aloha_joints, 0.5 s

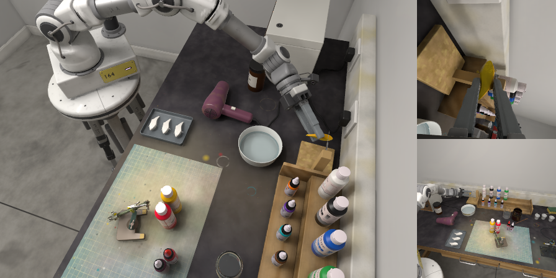R joints -53 68 0 60 86 -51 33, 630 502 119, 94 -4 -34, 34 -2 94, 20. Torso joints 309. Camera 862 87 735, -49 21 -84, 45 89 -4
[-0.931, 1.180, -0.006, 1.041, 1.505, -0.885, 0.570, 0.25, 0.309]

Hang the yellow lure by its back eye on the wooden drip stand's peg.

[-0.931, 1.180, -0.006, 1.041, 1.505, -0.885, 0.570, 0.44, 0.309]
